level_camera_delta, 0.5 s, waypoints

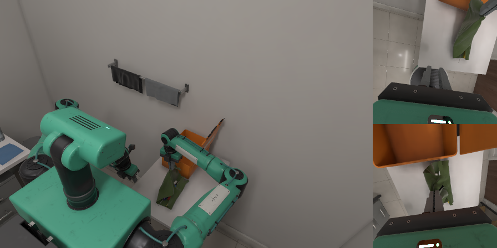R 14 916 794, 10 99 -5, 87 -11 -48, 2. L -175 900 688, 23 96 15, 86 -14 -48, 20. Base. Camera 1063, 6 61 79, 99 -10 0

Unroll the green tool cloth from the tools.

R434527538490500482501 L500500500500500500500 B500500500
